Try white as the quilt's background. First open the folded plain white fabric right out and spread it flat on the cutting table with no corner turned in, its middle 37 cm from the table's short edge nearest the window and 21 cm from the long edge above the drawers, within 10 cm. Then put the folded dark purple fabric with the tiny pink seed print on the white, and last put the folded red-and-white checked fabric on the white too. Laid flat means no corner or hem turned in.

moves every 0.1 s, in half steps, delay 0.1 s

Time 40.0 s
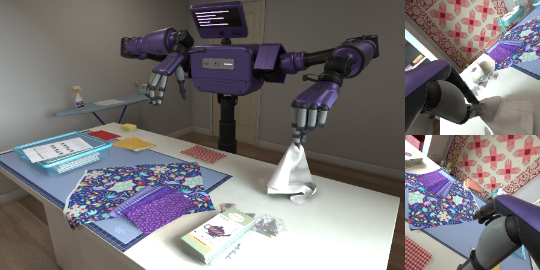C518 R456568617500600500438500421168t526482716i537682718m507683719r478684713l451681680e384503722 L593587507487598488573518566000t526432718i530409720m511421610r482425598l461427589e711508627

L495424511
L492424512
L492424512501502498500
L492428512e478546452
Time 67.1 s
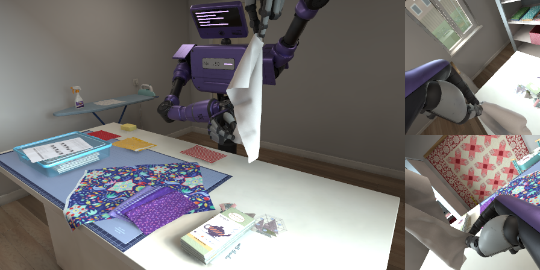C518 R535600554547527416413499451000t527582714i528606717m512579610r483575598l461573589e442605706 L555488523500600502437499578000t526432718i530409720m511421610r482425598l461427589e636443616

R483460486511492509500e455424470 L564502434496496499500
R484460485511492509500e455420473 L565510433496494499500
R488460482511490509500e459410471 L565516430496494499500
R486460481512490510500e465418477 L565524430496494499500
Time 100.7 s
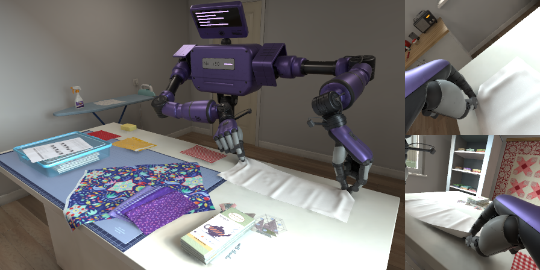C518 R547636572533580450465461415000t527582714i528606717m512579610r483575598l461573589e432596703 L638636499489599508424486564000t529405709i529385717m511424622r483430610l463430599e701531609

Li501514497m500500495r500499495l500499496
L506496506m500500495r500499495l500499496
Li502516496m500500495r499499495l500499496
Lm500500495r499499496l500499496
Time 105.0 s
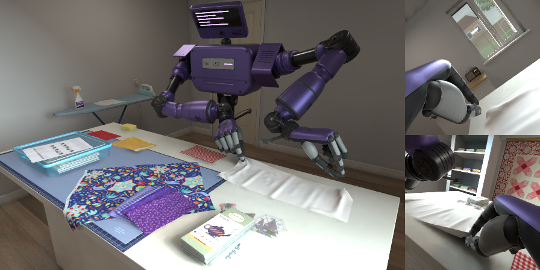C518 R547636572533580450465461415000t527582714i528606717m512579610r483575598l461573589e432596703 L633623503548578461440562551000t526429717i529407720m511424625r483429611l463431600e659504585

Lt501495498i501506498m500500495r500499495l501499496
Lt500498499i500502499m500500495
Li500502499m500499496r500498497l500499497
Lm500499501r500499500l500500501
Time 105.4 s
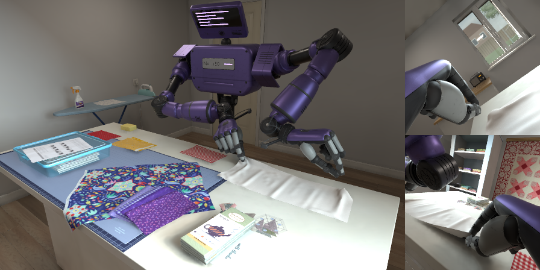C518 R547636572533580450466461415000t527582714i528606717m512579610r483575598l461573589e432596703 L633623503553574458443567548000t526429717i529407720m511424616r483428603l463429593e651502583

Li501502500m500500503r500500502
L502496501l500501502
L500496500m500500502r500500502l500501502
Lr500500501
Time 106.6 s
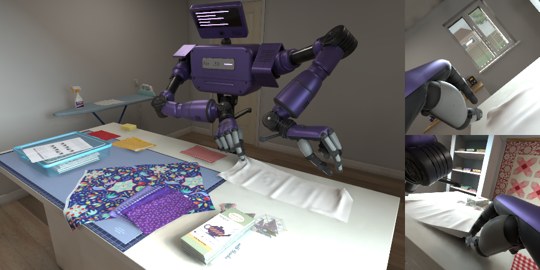C518 R547635572533580450466461414000t527582714i528606717m512579610r483575598l461573589e432596703 L629621507544577454450564559011t526445717i528391721m511424624r483430610l462430599e660498587

R501486498 L483486530507530504500i499495498m500500504r499499503l501501502e518458524
R501486498 L485484531507530504500m500500504r499499502l501501502e508454524
R500484500 L485480531507528504500t500499501e517458528
R502484501 L486484532507528504500l501501502e517464528
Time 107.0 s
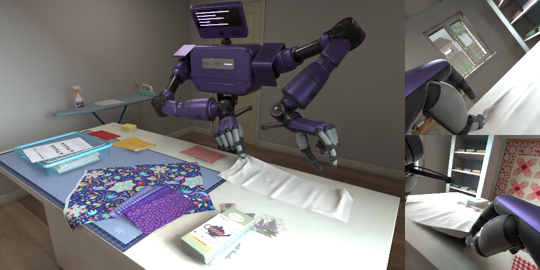C518 R547632571533581451465461414000t527582714i528606717m512579610r483575598l461573589e432594702 L624619513528581449465558574031t526458717i526377720m511424629r482430615l462430602e671489597

R502484501 L486488529507530504500e513464528
R502486501 L481492528507530504500e513464528
R502486501 L481494528508530505500e504466527
R503482499498500499500 L476502537507530504500e503480517
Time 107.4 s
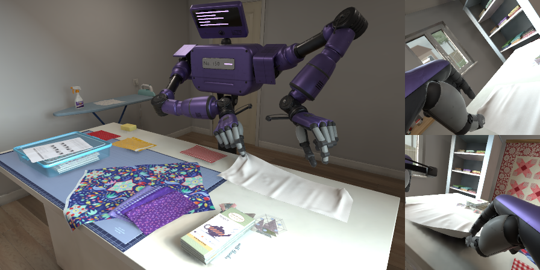C518 R547629571533581450465461415000t527582714i528606717m512579610r483575598l461573589e432593701 L618617519512585448482553583030t526457718i526377720m511424630r482430616l463431604e677478607

R501474498497500498500 L464510548503532502500e505502503
R501472498498500496500 L453520553500532500500e506524487
R501472498498500496500 L452530552500532500500e506536480
R502470497497500498500 L453536550502532501500e505542477
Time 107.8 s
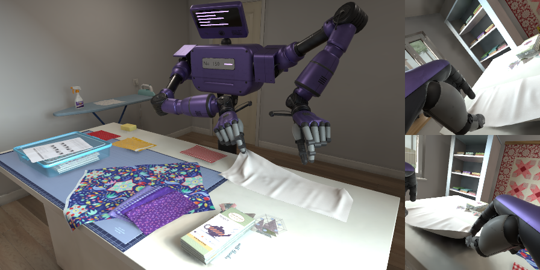C518 R548624570534579449465461415000t527582714i528606717m512579610r483575598l461573589e432592700 L609619529498586450503550586030t526457718i526377720m511424630r482430616l463431604e680474612

R504470498495500497500 L453538550501534503500e510544478
R506470499 L453536550501534503500e511546479
R503472499498500496500 L452538548502534501500e513548480
R503478499498500496500 L465528535503526502500e510538485
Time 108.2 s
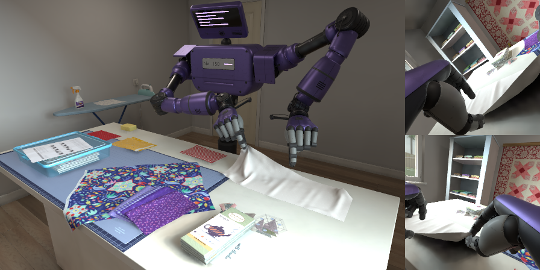C518 R548618569536577448464460416000t527582714i528606717m512579610r483575598l461573589e431590700 L598627539486586451525551582030t526457718i526377720m511424630r482430616l463431604e682480610

L487512516e500524488
R502498501
L502498501
hold
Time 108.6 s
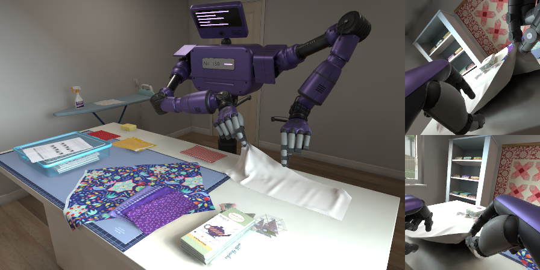C518 R548615569537576447463460416000t527582714i528606717m512579610r483575598l461573589e431590700 L592631544481586454534550579030t526457718i526377720m511424630r482430616l463431604e683483609

hold
Lt501499500
hold
L499498502
L480502501
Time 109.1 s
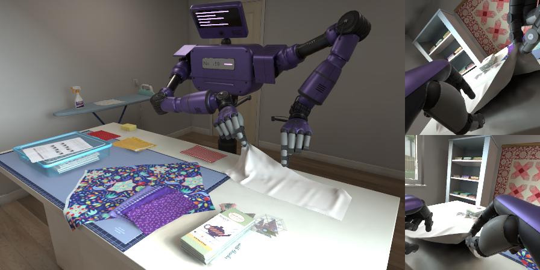C518 R548615569537576447463460416000t527582714i528606717m512579610r483575598l461573589e431590700 L592631544480587454534550580030t526456718i526377720m511424630r482430616l463431604e683482609

L463504498
L458504487e498552470
L463500476e496546473
L471498467e495540478
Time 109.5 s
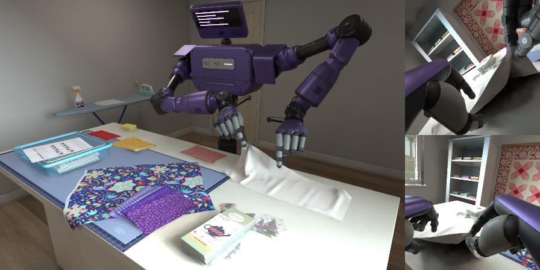C518 R548615569537576447463460416000t527582714i528606717m512579610r483575598l461573589e431590700 L585632542481587454533550580030t527456718i526377720m511424630r482430616l463431604e683488606

L482496462e497532483
L501494455e499522490
L520494451e499514494
L540494454i500501500e506506502
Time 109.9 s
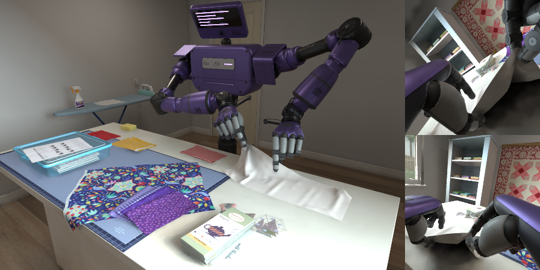C518 R548615569537576447463460416000t527582714i528606717m512579610r483575598l461573589e431590700 L581632534482587455534549580029t527456718i526377720m511424630r482430616l463431604e683490605

L553496458e507506504
L558496459i500502500e509506504
L558496459e506508502
L556496458e506512499
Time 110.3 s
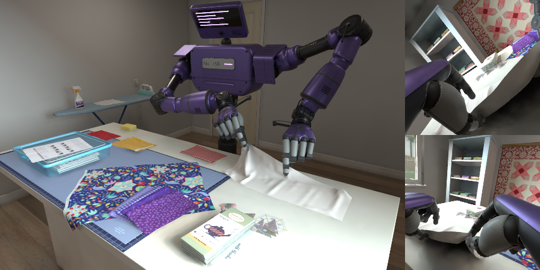C518 R548615569537576447463460416000t527582714i528606717m512579610r483575598l461573589e431590700 L591632524480587455534549580029t527456718i526378720m511424630r482430616l463431604e685487608

L555498460e507512500
L555496460e526528508
L557496461i500502500
L557494461
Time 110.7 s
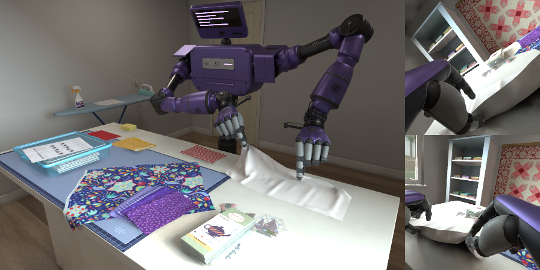C518 R548615569537576447463460416000t527582714i528606717m512579610r483575598l461573589e431590700 L602632515479587455534549580029t527456718i527378720m511424630r482430616l463431604e690487613

L557498461e526536505
L555498460e531544508
L555498460e521538501
L556498462e510532495
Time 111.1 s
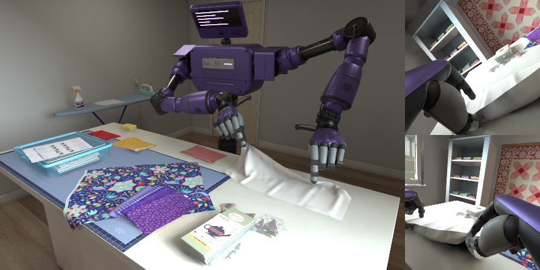C518 R548615569537576447463460416000t527582714i528606717m512579610r483575598l461573589e431590700 L614632505480587455534549580028t527456718i527380720m511424630r482430616l463431604e697490617

L551494462
L549496465e517540497
L546496470e523548501
L541496474e527552506
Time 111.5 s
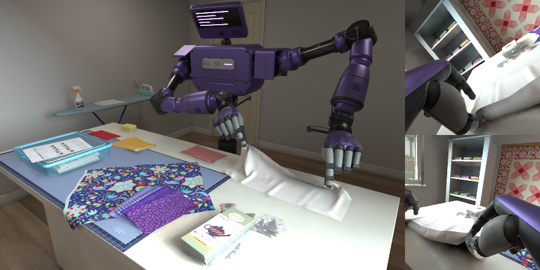C518 R548615569537576447463460416000t527582714i528606717m512579610r483575598l461573589e431590700 L624632497480587455534549580028t527456718i527380720m511424630r482430616l463431604e701494620

L538496475e524552504
L535498475e518554498
L538496475e519552500
L538498475e517554499
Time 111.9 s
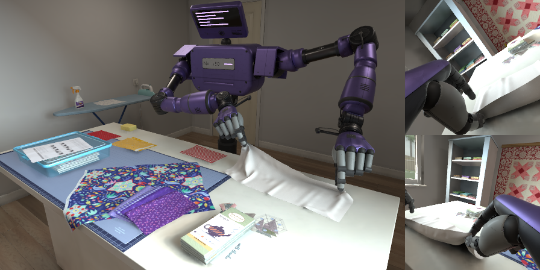C518 R548615569537576447463460416000t527582714i528606717m512579610r483575598l461573589e431590700 L632632491480587455534550580028t527456718i527380720m511424630r482430616l463431604e707501624

L534498477e514552497
L523498486
hold
hold
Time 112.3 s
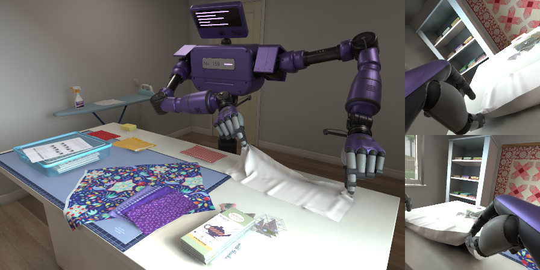C518 R548615569537576447463460416000t527582714i528606717m512579610r483575598l461573589e431590700 L639632486480587455534549580028t527456718i527380720m511424630r482430616l463431604e711507627

hold
hold
hold
L504498501
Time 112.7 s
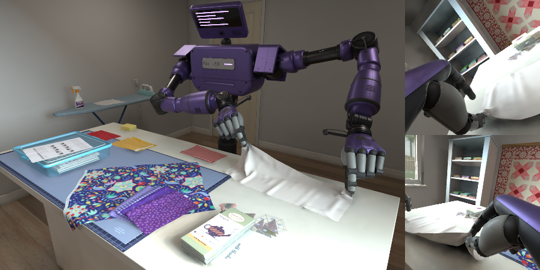C518 R548615569537576447463460416000t527582714i528606717m512579610r483575598l461573589e431590700 L639632486480587454534550580028t527456718i527380720m511424630r482430616l463431604e711506627

L504498501
hold
hold
hold
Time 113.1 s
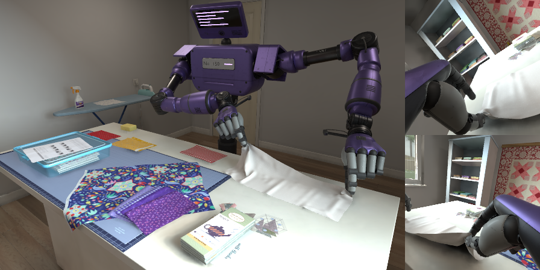C518 R548615569537576447463460416000t527582714i528606717m512579610r483575598l461573589e431590700 L639632486480587454534550580028t527456718i527380720m511424630r482430616l463431604e711507627

L517498497
L529498488e506536494
L536498485e509544497
L535498487
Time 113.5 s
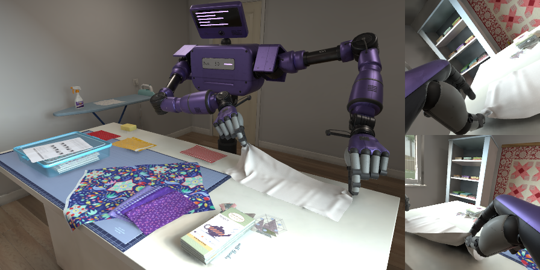C518 R548615569537576447463460416000t527582714i528606717m512579610r483575598l461573589e431590700 L642632484480587454534550580028t527456718i527380720m511424630r482430616l463431604e712508628

L530498491
L522496495
L520496499
L520496499e505534496
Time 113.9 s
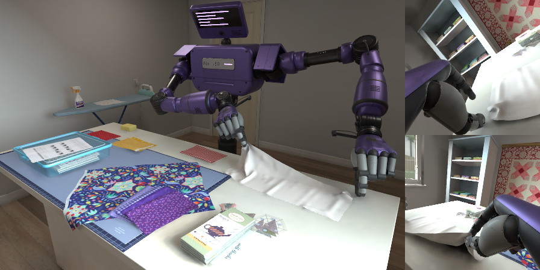C518 R548615569537576447463460416000t527582714i528606717m512579610r483575598l461573589e431590700 L647632482480587454535550580028t527456718i527380720m511424630r482430616l463431604e714511629

L518496498e512550500
L516496498e510548499
L517496499e507542497
L513496502e507542500
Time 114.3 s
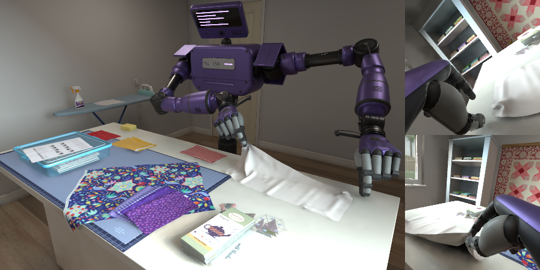C518 R548615569537576447463460416000t527582714i528606717m512579610r483575598l461573589e431590700 L651632481481587454534550580028t527456718i527380720m511424630r482430616l463431604e717515633

L514494500e503538495
L517496499e504538498
L519496500e504538498
L514494500e504542498
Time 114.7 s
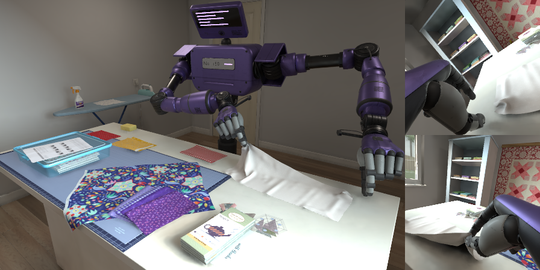C518 R548615569537576447463460416000t527582714i528606717m512579610r483575598l461573589e431590700 L653632481481587454534550580028t527456718i527380720m511424630r482430616l463431604e720520637

L514494500e502538497
L512492500503500499500e497522491
L512484500505500496500e490502482
L511480502509500494500
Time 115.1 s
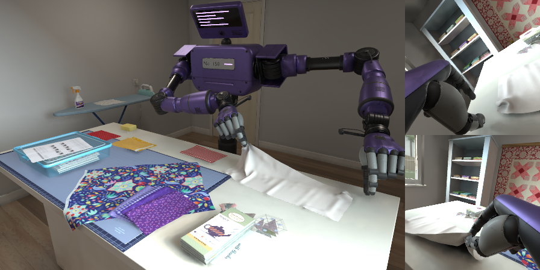C518 R548615569537576447463460416000t527582714i528606717m512579610r483575598l461573589e431590700 L655630481481587455533549581028t527456718i527380720m511424630r482430616l463431604e723526641

L511478502508500495500
L512480503508500495500
L511480502507500497500
L508480503508502495500
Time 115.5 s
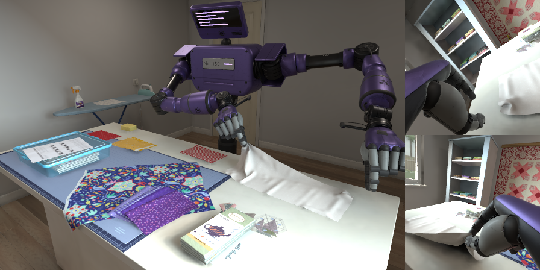C518 R548615569537576447463460416000t527582714i528606717m512579610r483575598l461573589e431590700 L656627482484591461535542584028t527456718i527380720m511424630r482430616l463431604e722519640

L505478503508502495500
L504474501508500495500
L505476503509500497500
L501476503508500498500e469466460
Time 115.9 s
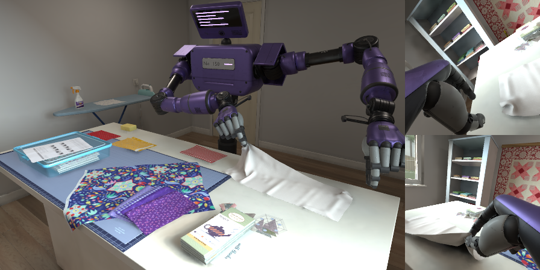C518 R548615569537576447463460416000t527582714i528606717m512579610r483575598l461573589e431590700 L656623483487594468536535586028t527456718i527380720m511424630r482430616l463431604e719511638

L503474502507500497500
L503478507508502495500
R501498503 L499476504508502495500
L506480502
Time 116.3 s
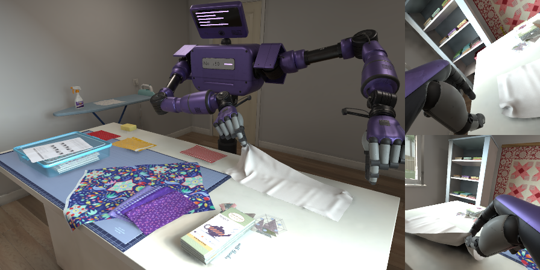C518 R548615569537576447463460416000t527582714i528606717m512579610r483575598l461573589e431590700 L656618484489596474537528588028t527456718i527380720m511424630r482430616l463431604e716503636

hold
L503498502499500502500
hold
hold
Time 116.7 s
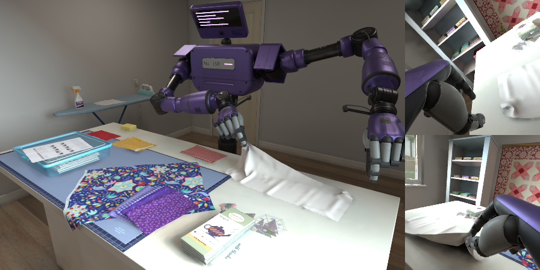C518 R548615569537576447463460416000t527582714i528606717m512579610r483575598l461573589e431590700 L656617484490597476538526589028t527456718i527380720m511424630r482430616l463431604e714501635

hold
R509498497497496501500 L468502494508510495500t500501500i500499500
R517498489497492501500 L433512482517522489500t500509500i500491500
R518502483497492501500e501490496 L414518475519526486500t500518500i500483500
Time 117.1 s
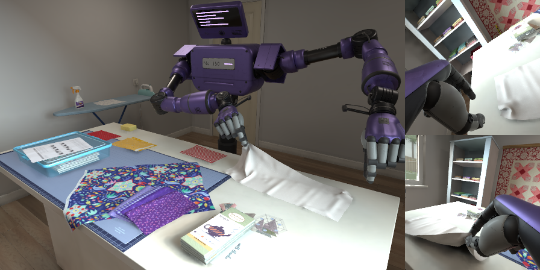C518 R550615568538576447465459416000t527582714i528606717m512579610r483575598l461573589e431590700 L651618483490598481543522588029t527457718i527379720m511424630r482430616l463431604e714503634

R515502484497492501500 L425520480516524487500t499524500i499477500
R517498492497494501500 L442514491511520490500t500524500i500477500
R517496497498494499500 L458512494507516493500
R513498492498496499500 L464516493505512496500i500493499
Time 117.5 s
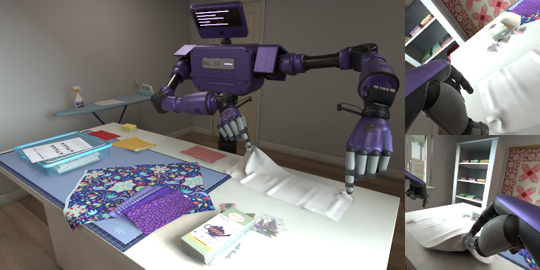C518 R553615565540575448470458415000t527582714i528606717m512579610r483575598l461573589e433588699 L636622480498600497559504580071t526485718i527351720m511424630r482430616l463431604e708519619

R513502487497494501500 L473530494503508499500
R520500487496490502500 L485542497
R525500488498488503500e501484491 L495550504
R522500488498490503500e502480489 L499550504
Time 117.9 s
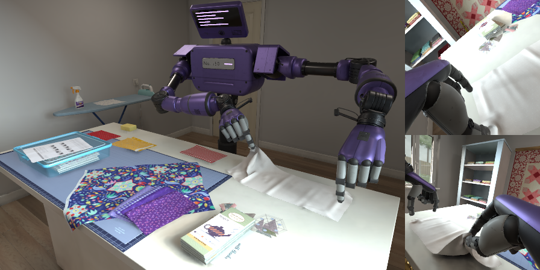C518 R557616562543575450475456413000t527582714i528606717m512579610r483575598l461573589e434587698 L630630478500600500563500577077t526489718i526348719m511424630r482430616l463431604e704535613

R514500493498494503500 L502534504
L502512504
R502496504
R499498504498500499500
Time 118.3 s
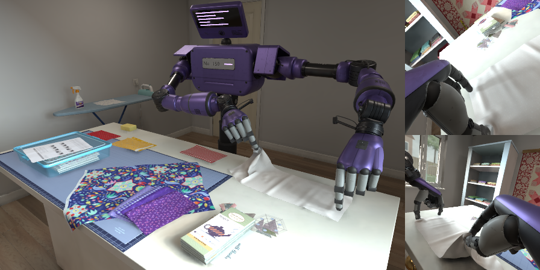C518 R560617560543576451480456413000t527582714i528606717m512579610r483575598l461573589e435584696 L630636478499600499563501578077t526489718i526348719m511424630r482430616l463431604e704538612

hold
L506502506
L506500506500500500500
hold
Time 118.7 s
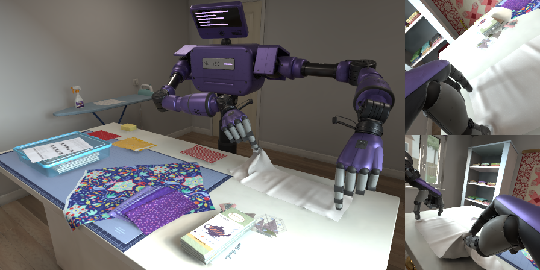C518 R559617560543576451480455413000t527582714i528606717m512579610r483575598l461573589e435584696 L630636478499600499563501578077t526489718i526348719m511424630r482430616l463431604e704537612

hold
R502498501
hold
L503500507
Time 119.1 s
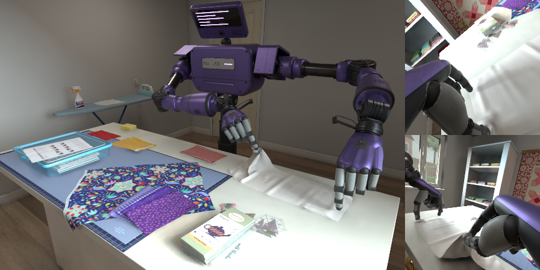C518 R559617560543576451480455413000t527582714i528606717m512579610r483575598l461573589e435584696 L630636478499600499563501578077t526489718i526348719m511424630r482430616l463431604e704537612

L503504507
L504506505
L506508506
L506506506
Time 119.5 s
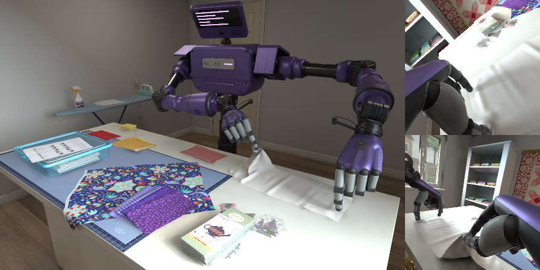C518 R559616560543576451480455413000t527582714i528606717m512579610r483575598l461573589e435584696 L630637478499600499563501578077t526489718i526348719m511424630r482430616l463431604e704538612

L504506505
L504506505
L504508505
R501498503 L504498505
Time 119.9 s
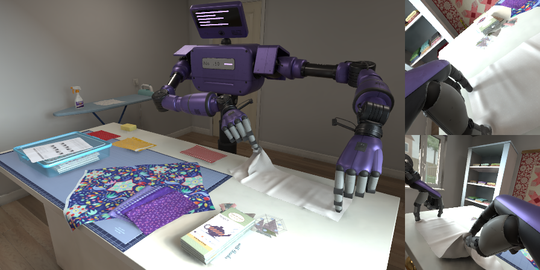C518 R559616560543576451480455413000t527582714i528606717m512579610r483575598l461573589e435584696 L630638478500600500563501578078t526489718i526348719m511424630r482430616l463431604e703539612

L504498505t500499499
hold
hold
hold
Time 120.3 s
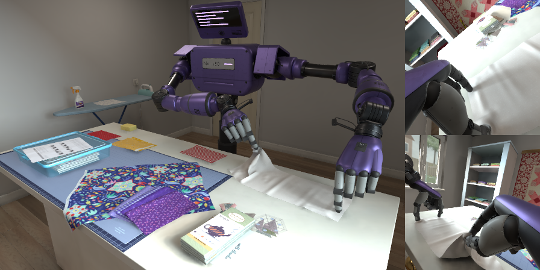C518 R559616560543576451480455413000t527582714i528606717m512579610r483575598l461573589e435584696 L630638478500600500563501578077t527489717i526348719m511424630r482430616l463431604e703539612

hold
Lt500500501
L506500506
L506502506
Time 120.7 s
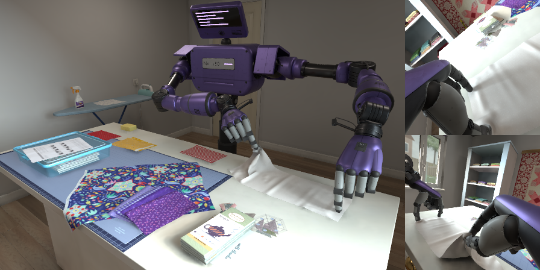C518 R559616560543576451480455413000t527582714i528606717m512579610r483575598l461573589e435584696 L630638478499600499563501578077t527489718i526348719m511424630r482430616l463431604e704539612

L506504506
L504506505t499501500
hold
hold
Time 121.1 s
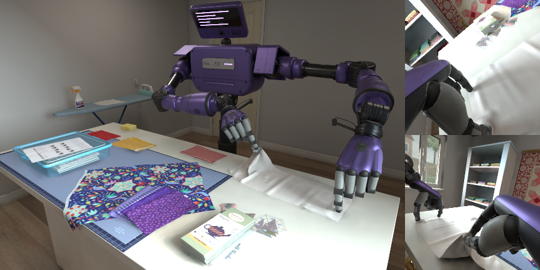C518 R559616560543576451480455413000t527582714i528606717m512579610r483575598l461573589e435584696 L630638478500600500563500578076t526488718i526348719m511424630r482430616l463431604e703539612

L507504504t499508500i500494501
L516504505t499518499i500485500
L523504505t500519499i500483500
L526504505t500515499i500487499
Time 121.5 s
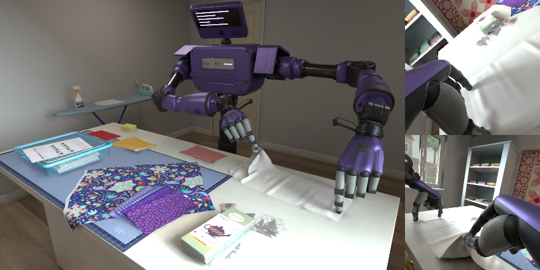C518 R559616560543576451480455413000t527582714i528606717m512579610r483575598l461573589e435584696 L631639478500600500563500578094t526500718i526336720m511424630r482430616l463431604e703539612

L524502504i500498500
L524502504t500496501i500504501
L525502502t500482502i500514502m500500496r500499496l500500497
L529504500t501471503i501524503m500501494r500500495l501500496
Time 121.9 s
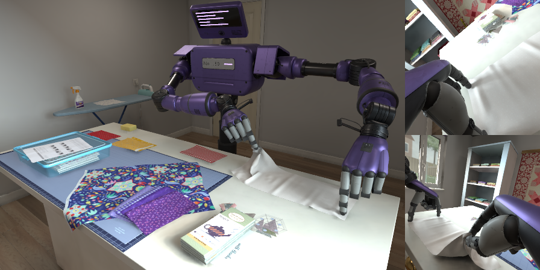C518 R559616560543576451480455413000t527582714i528606717m512579610r483575598l461573589e435584696 L635639478500600500563501578104t527508717i526332720m511424630r482430615l463431604e704536613

L531506496t500467502i501529502m500501494r500500495l501499496
L532508492t500477500i501519500m500500494r500500495l502499496
L534510489t499492499i500504499m500500494r500499495l501499496
R503500499 L534510489t499499498i500498498m500500495r500499495l501499496
